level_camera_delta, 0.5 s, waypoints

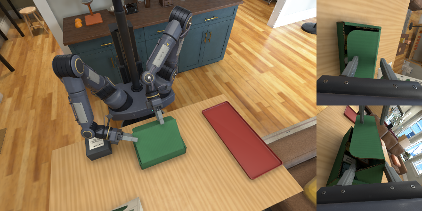R -167 767 398, 94 32 -6, 22 -76 -61, 67. L -35 720 472, 22 78 -58, 27 -62 -73, 54. Base. Camera 901, -5 78 62, 100 6 0

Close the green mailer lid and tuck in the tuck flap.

R500500501501499502496 L502515497493501498499 B500500501
